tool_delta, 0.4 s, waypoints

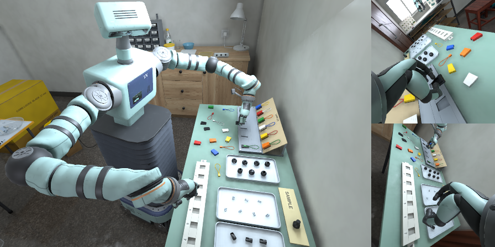R -32 526 299, 1 100 0, 82 -1 57, 15, tips 14 20 91, 14 59 91, 5 36 62. L 240 615 760, -15 99 1, 18 2 98, 5, tips 15 -26 90, 16 -49 92, 6 -36 57. Base. Camera 688, -4 62 79, 100 6 0

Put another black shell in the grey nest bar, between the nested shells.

R500500500500500500501t500499500m500500500 L466523524499502500495t501496499i500503499m500500500 B500500500
